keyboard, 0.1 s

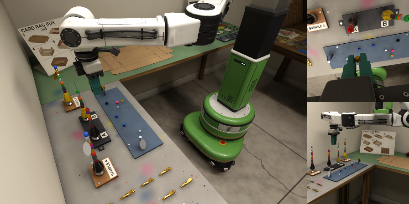R -200 384 513, 0 100 0, -54 0 84, 11. Base. Camera 1447, 0 65 76, 100 0 0

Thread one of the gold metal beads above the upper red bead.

> a9 r4 s8 x11
